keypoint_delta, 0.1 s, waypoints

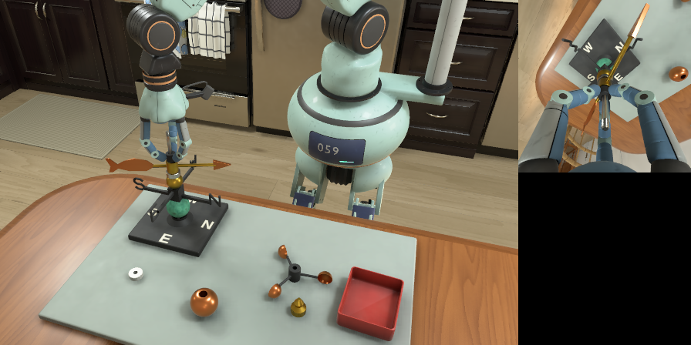R -184 512 776, 0 100 0, -7 -1 -100, 16, tips 0 -16 147, 13 8 147, -14 8 147. Base. Camera 720, 0 59 81, 100 1 0

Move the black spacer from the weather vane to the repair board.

R500500500499499484501499515t500509495i489493493m511494494 B500500500
